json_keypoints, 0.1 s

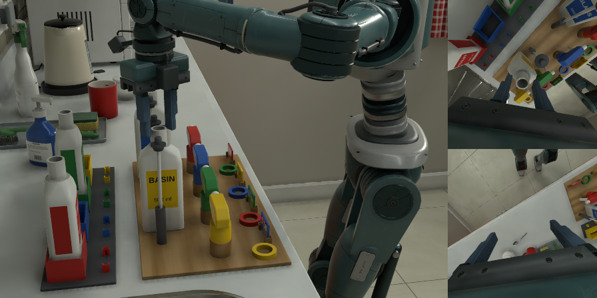R 371 -190 317, 0 0 -100, 0 100 0, 110. L 412 403 207, 0 -1 -100, -66 -75 1, 42. Base. Camera 166 1354 569, 13 -91 -38, -99 -14 0
{"right": {"points": [370.8, -190.0, 437.4, 370.8, -254.9, 317.4, 370.8, -124.9, 317.4]}, "left": {"points": [411.9, 403.4, 327.4, 391.3, 379.4, 207.6, 431.9, 426.1, 207.2]}, "base": [0.0, 0.0, 0.000]}

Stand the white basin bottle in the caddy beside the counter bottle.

{"right": {"points": [370.6, -190.2, 437.2, 370.6, -255.1, 317.1, 370.6, -125.1, 317.2]}, "left": {"points": [411.6, 403.3, 314.0, 391.3, 379.2, 194.1, 431.9, 425.9, 193.8]}}
